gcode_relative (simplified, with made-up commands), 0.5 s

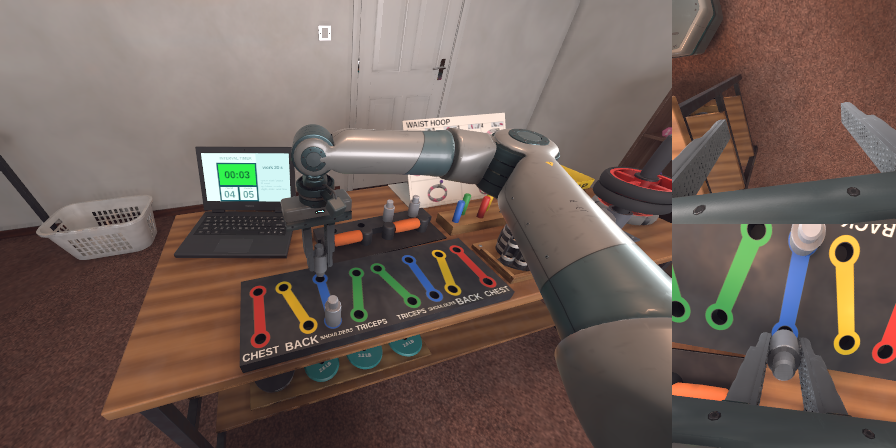R 554 -99 84, 0 0 -100, -5 100 0, 31. L 401 571 223, 0 0 -100, 0 100 0, 128. Base. Head -15 36. Camera 138 -21 500, 78 -22 -59, -27 -96 0

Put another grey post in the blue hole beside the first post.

T1 G91 G1 X-0.2 Y0.0 Z-14.3 A0.3 B0.1 C9.9 S20.9
